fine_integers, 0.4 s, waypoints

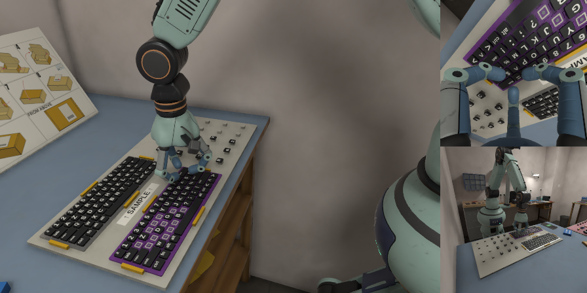R 454 31 38, -2 -5 -100, 94 33 -4, 27, tips 0 -22 133, 19 11 133, -18 10 132. Base. Camera 180 513 435, 31 -80 -52, -94 -35 -2
45431,3150,3837,18050,25592,-843,2664,0,-2160,13313,1861,1092,13347,-1812,1020,13225,0,0,0

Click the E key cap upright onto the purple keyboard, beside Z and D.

51345,-6725,3799,9191,30024,-19,2662,0,-2153,13313,1805,1040,13294,-1791,1005,13245,3,0,1
